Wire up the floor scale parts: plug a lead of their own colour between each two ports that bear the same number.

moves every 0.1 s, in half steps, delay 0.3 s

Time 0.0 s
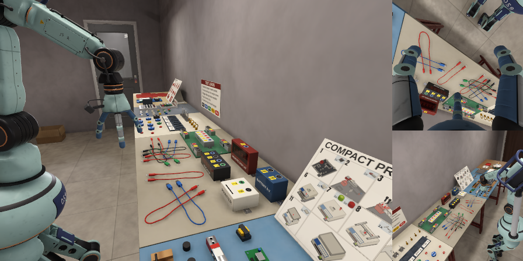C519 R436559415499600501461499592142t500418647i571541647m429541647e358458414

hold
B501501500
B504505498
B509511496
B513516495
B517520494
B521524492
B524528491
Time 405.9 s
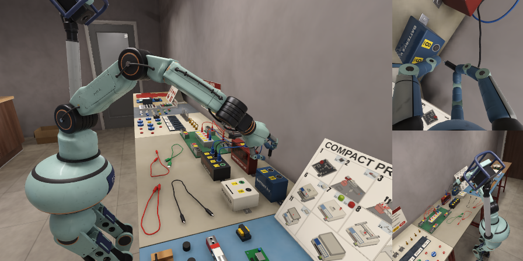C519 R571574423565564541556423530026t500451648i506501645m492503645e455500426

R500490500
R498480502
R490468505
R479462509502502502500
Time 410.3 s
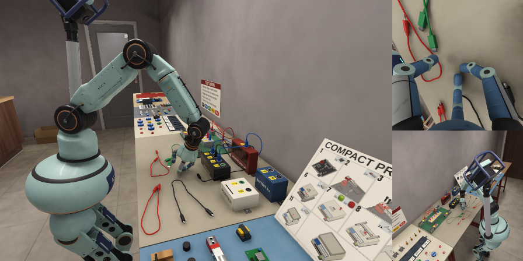C519 R483616458465588532565548441041t500455647i517510646m482511646e453492445

Rt500512500
Rt500502499i498498499m503498499
Rt500507497i489493495m511494495
Rt500503499i498499499m503499499
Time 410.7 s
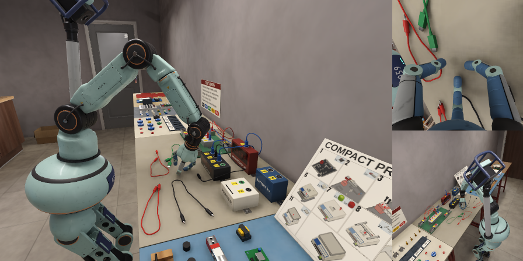C519 R483616458465588532565548441036t500470647i520512646m479512647e453492445

Rt500511498i491495496m509495496
Rt500516494i485492491m515491491
Rt500498501i503502502m496502501
Rt500494503i512507505m488507505
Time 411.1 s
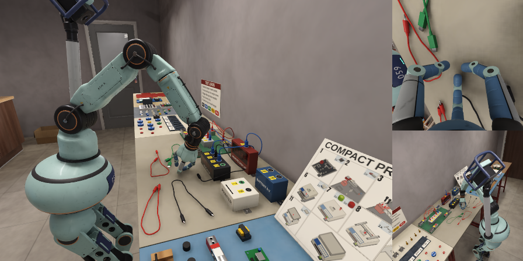C519 R484616458465588532565548441017t500479644i512507643m488507643e453492445

R500498500
R500496500t500498502i507504503
R500494498502500502500
R507492492509500509500
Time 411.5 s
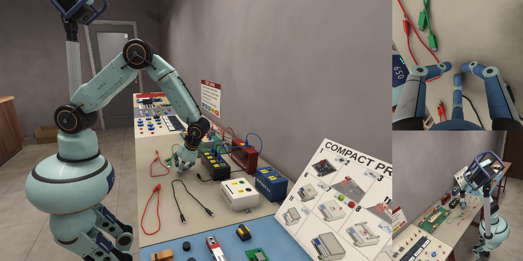C519 R484616458465588532565548441027t500477646i518510645m482511646e453492445

R515488485515500517500
R521486483519500521500
R519488483521500522500
R517488483519500521500
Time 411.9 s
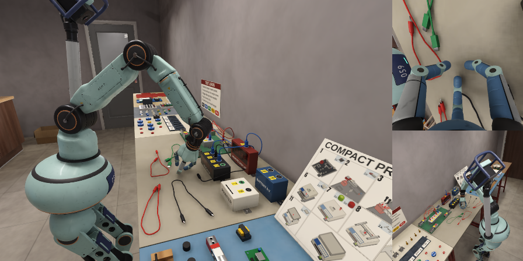C519 R485614456459583537562555444031t500476647i521512647m480512646e455495443

R517486483519500521500
R519488483521500522500
R517490483519500521500
R511494491511500513500
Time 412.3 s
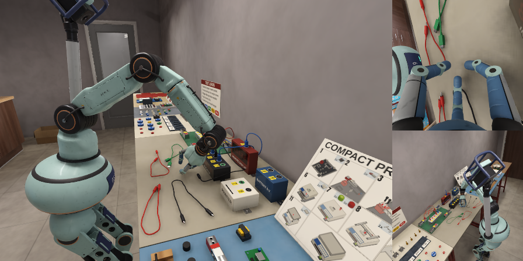C519 R489610453446569548552572454031t500476647i521512647m479512646e462506437

hold
hold
R498500500
hold
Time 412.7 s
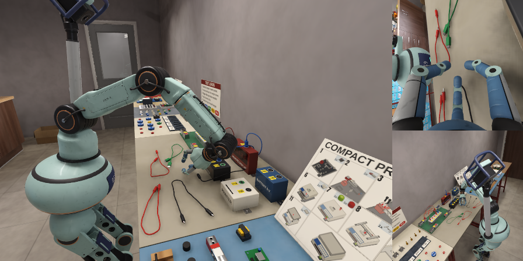C519 R491608451440559554544581461031t500476647i521512647m479512646e465515434

hold
hold
R509498485496516500500
R516494467494530498500
R519494459492534495500
